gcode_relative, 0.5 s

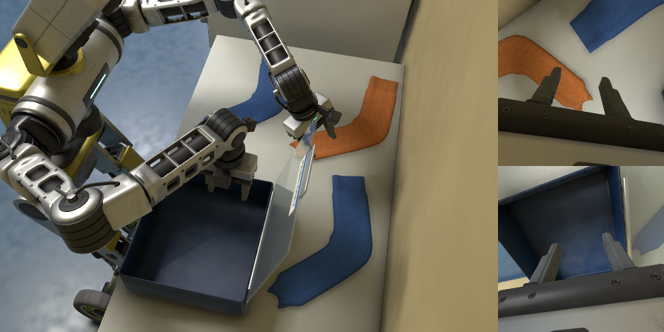R 443 -115 1004, -2 2 -100, 100 -1 -2, 63. L 606 106 946, 39 6 -92, -54 -80 -28, 58. Base. Camera 654 -687 1953, -16 55 -82, 96 28 0

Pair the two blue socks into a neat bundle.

T1 G91 G1 X-29.6 Y52.5 Z-10.5 A-1.1 B1.6 C-34.1 S46.8
T2 G91 G1 X71.3 Y-11.5 Z-44.7 A-21.2 B-2.5 C40.6 S46.5
